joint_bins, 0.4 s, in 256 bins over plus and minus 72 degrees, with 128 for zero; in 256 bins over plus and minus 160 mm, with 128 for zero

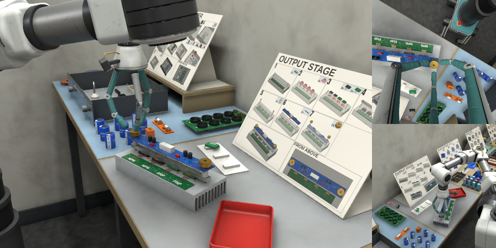R joints 122 65 -110 131 -80 86 166, 360 -208 899, 0 0 -100, 21 98 0, 34, tips 0 -23 200, 20 12 199, -20 12 199. Torso joints 257. Base. Camera -59 -1003 1246, 55 75 -36, 80 -59 0

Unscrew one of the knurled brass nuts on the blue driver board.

126 128 127 128 126 126 129 50 128 128 128 128 128 128 128 128 128 128 128 128 128
